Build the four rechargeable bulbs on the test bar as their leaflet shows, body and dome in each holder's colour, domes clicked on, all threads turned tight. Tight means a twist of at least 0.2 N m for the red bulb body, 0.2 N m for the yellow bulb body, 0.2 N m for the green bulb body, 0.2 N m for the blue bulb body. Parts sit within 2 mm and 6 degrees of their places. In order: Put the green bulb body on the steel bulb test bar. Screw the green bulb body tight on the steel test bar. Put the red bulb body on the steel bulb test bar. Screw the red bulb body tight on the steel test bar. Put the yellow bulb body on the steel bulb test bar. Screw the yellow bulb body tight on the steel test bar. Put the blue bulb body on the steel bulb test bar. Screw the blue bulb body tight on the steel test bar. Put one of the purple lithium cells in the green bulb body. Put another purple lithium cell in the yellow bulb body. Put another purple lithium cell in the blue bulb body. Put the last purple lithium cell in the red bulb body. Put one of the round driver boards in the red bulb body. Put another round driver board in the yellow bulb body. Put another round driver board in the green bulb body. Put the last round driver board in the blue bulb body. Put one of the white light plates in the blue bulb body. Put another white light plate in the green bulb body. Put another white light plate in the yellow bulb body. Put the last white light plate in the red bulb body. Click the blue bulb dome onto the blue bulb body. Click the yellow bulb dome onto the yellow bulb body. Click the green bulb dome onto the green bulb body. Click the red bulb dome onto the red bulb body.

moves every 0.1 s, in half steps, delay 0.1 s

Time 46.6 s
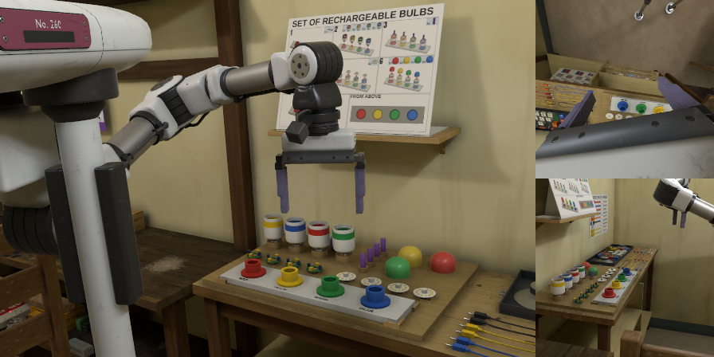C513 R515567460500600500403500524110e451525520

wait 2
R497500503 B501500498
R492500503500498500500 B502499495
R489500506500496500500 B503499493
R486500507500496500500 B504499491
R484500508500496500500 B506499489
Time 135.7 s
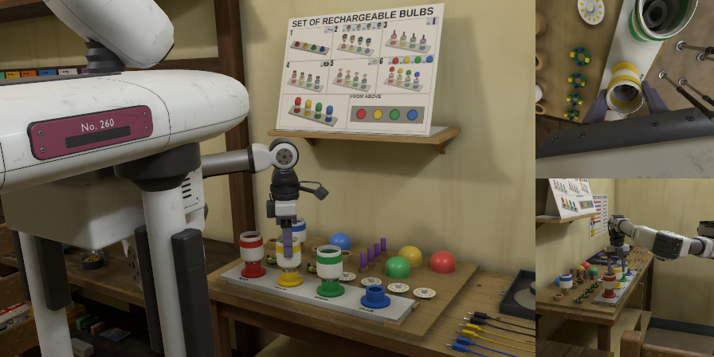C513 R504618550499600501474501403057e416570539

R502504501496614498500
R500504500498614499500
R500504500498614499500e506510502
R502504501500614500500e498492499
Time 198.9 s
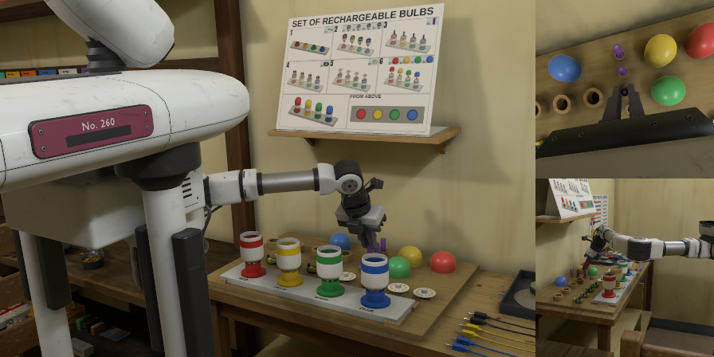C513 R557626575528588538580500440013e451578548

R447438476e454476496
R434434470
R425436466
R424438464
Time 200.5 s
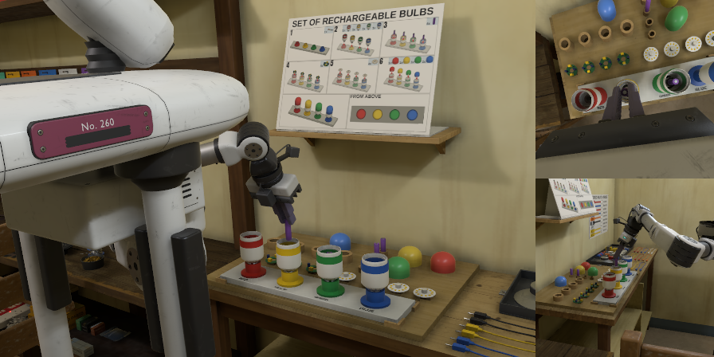C513 R504602550528588538580500440013e401573532

R500524500
hold
R500500500
hold
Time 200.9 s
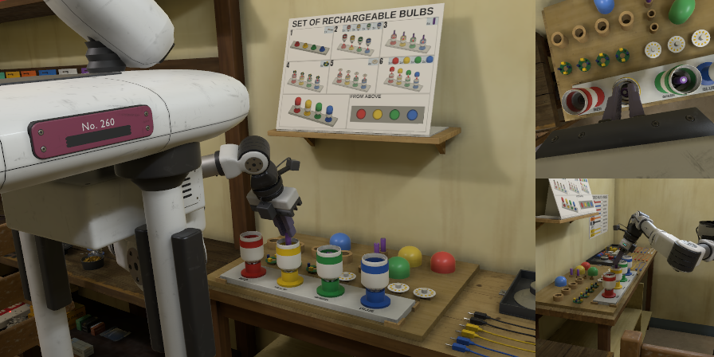C513 R504607550528588538580500440013e401574531

hold
R500510500
R498522499
R498528499
R498528499
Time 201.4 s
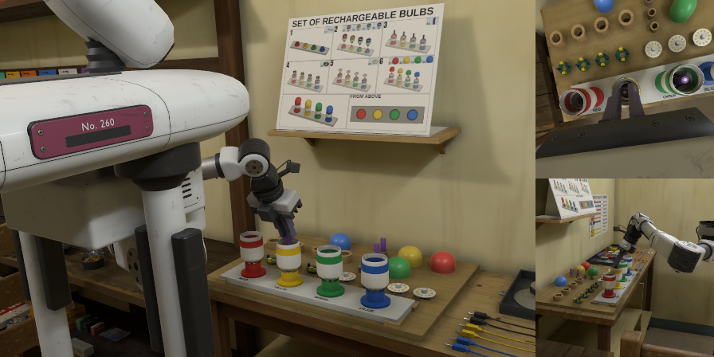C513 R504610550528588538580500440013e400576531

R500526500
R500522500
R500514500
hold
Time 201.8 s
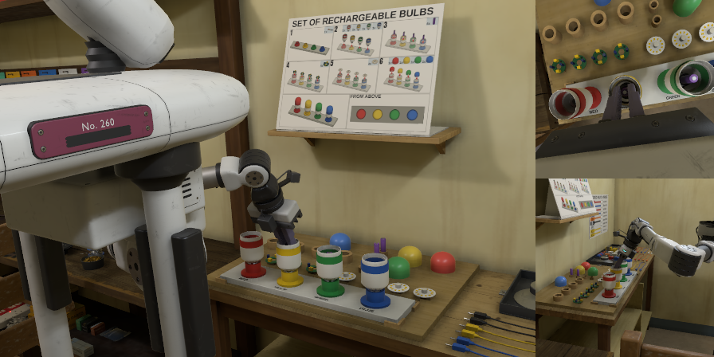C513 R504614550528588538580500440013e400578531

hold
R500500500500500500504
hold
hold
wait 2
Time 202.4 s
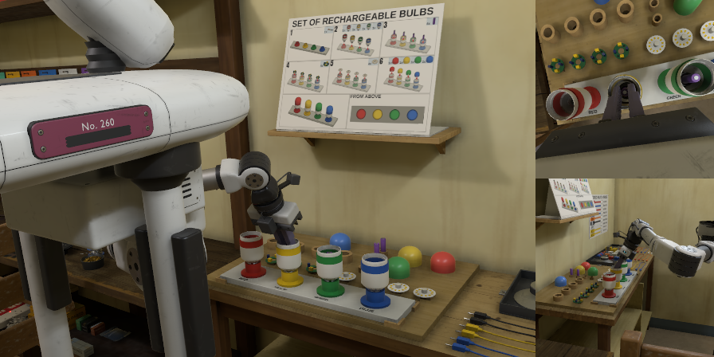C513 R504615550528588538580500440017e400578531

hold
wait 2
R498480499
R497456497500500500509
R503436497
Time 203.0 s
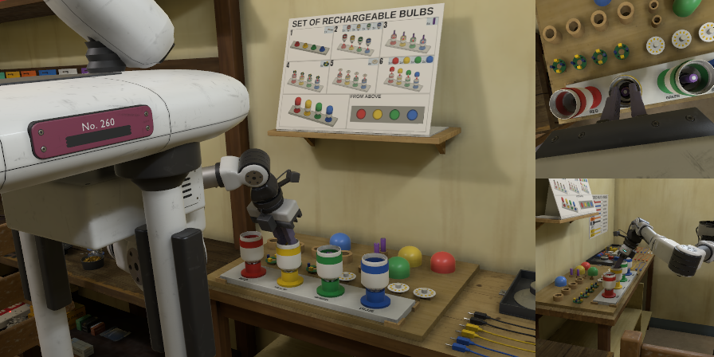C513 R504612550528588538580500440017e400578531

R516428503
R543438520
R571460537
R589488546
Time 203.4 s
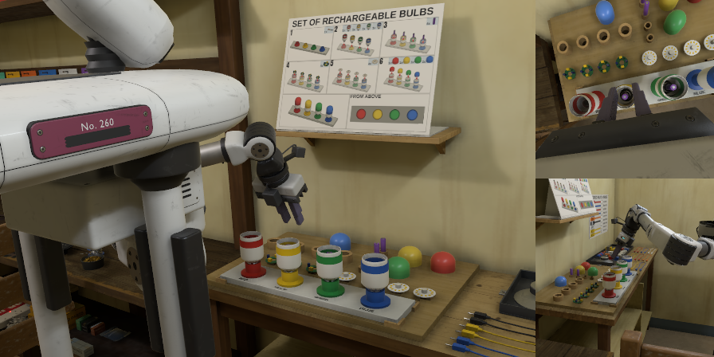C513 R510599552528588538580500440026e405570534

R596512551
R595528553
R594536555503500499500
R592544554
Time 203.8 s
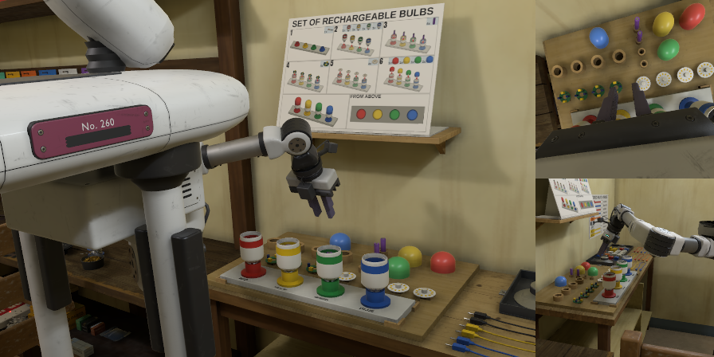C513 R530601564528589537580500440026e424567542

R590548553
R587554552
R586556549
R580558547
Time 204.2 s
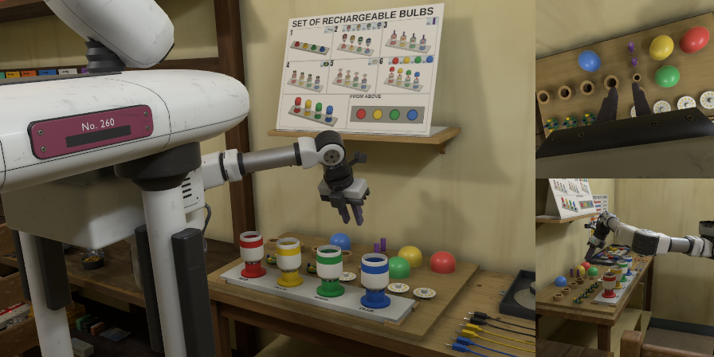C513 R551613576528589537580500440026e446572547

R571556543
R550550532
R529542519
R512524507
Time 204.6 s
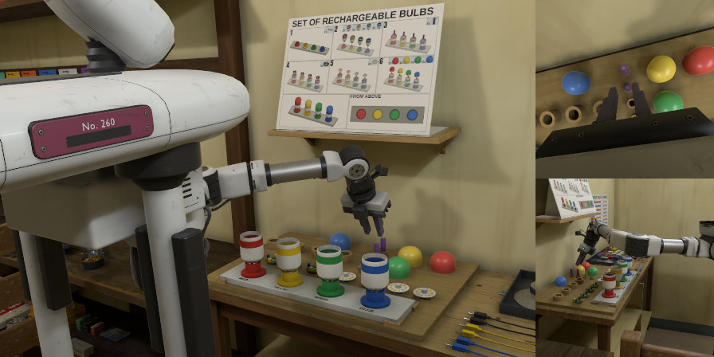C513 R562622583528589537580500440026e457576548

hold
hold
hold
hold
R500512500
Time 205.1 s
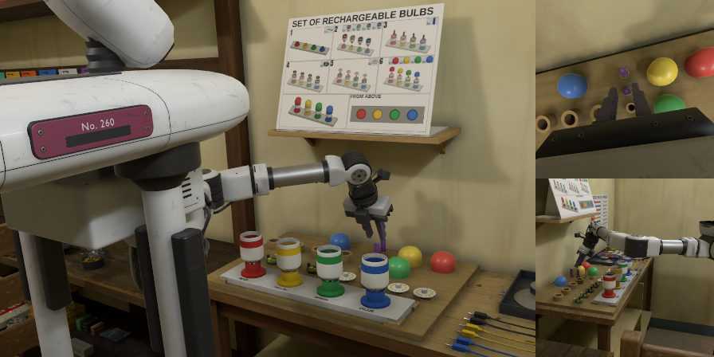C513 R563624583528588538580500440026e458577547

R500524500
R500528500
R500524500
R500514500
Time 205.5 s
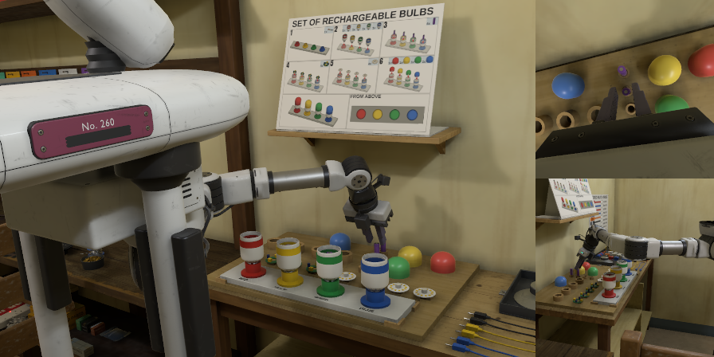C513 R563628583528588538580500440026e458579548

hold
hold
R500500500502500501485
hold
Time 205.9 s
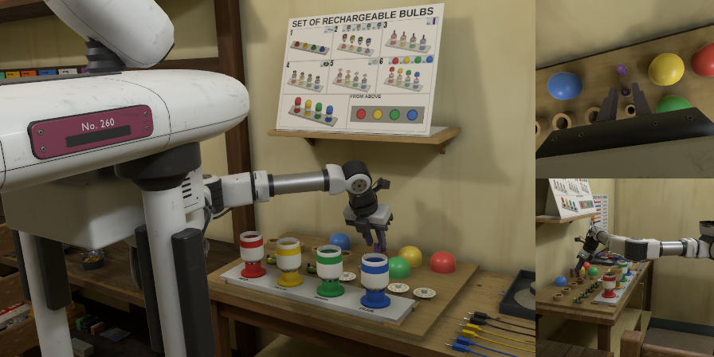C513 R563630583528588538580500440026e458580548

hold
hold
hold
hold
R500480500
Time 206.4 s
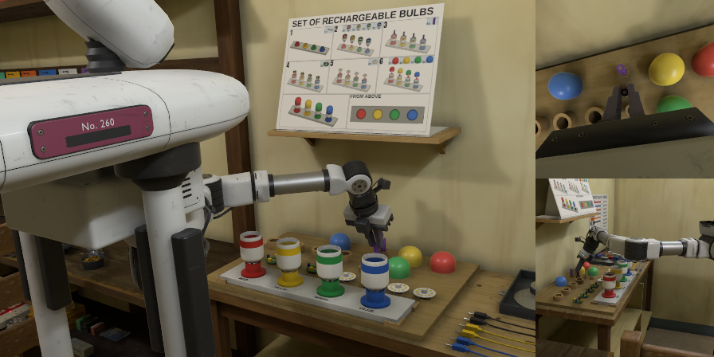C513 R563630583528588538580501440013e458580548

R500460496
R495448476
R490444452
R486440431e483474499
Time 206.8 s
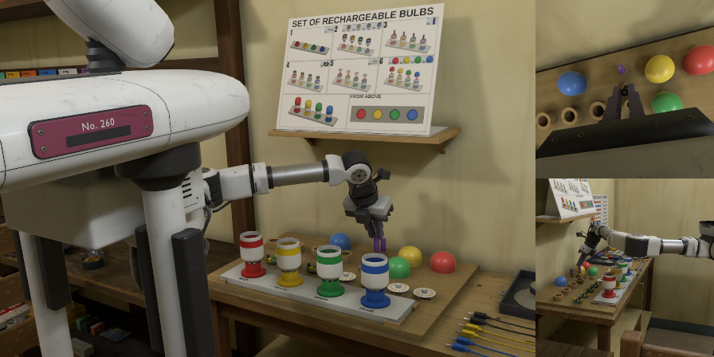C513 R562620578528588538580501440013e456575547

R482436419
R481438412497500501500
R480440409
R479444406
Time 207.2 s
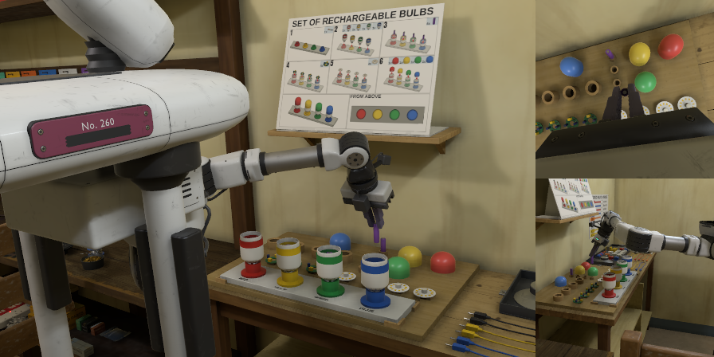C513 R558608562528588538580500440013e454570547

R478448404
R478452402
R479456400
R478462397
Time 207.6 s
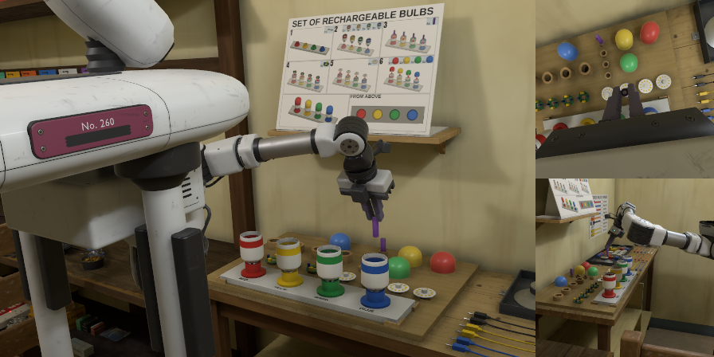C513 R553597539528588538580500440013e454560545

R478474397
R480496409
R484520426
R489542454
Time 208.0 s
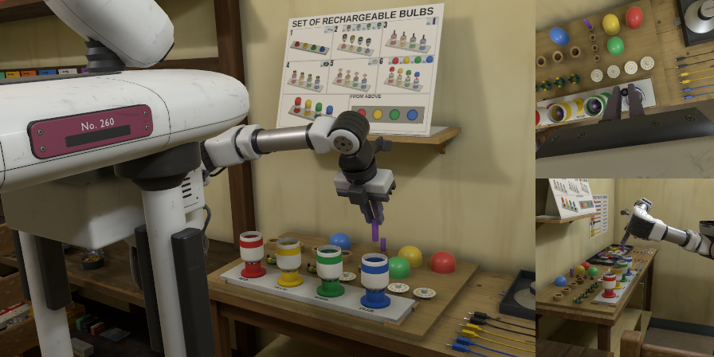C513 R549595520528588538580501440013e457556544

R495556481
R500556496e506532507
R501546498
R501526498
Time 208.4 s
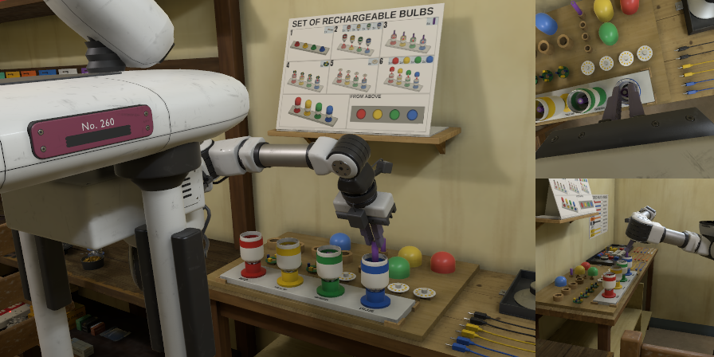C513 R549605518528588538580500440013e458560545

R500508500
hold
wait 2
R498502499
R498506499
